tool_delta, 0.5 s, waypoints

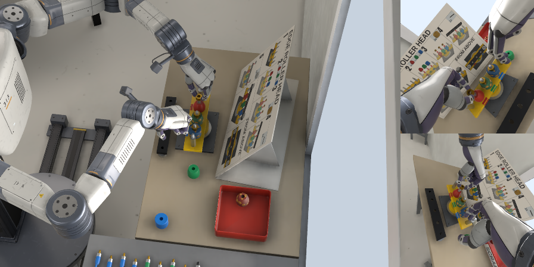R -96 1632 1051, 0 100 0, 82 0 58, 46, tips 15 16 124, 23 78 125, 7 77 126, -10 40 66, -21 39 59. L -17 1642 1185, 0 100 0, -84 0 55, 6, tips 16 -32 124, 16 -61 125, 7 -45 63, -10 -43 56, -22 -42 51. Base. Camera 1768, -1 84 54, 100 1 0

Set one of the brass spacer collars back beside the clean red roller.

R500500500t500500500i500500500m500500500r500500500l500501499 L500501513500500500494t500492498i501507498m500501500r500500500l500500500 B500500500
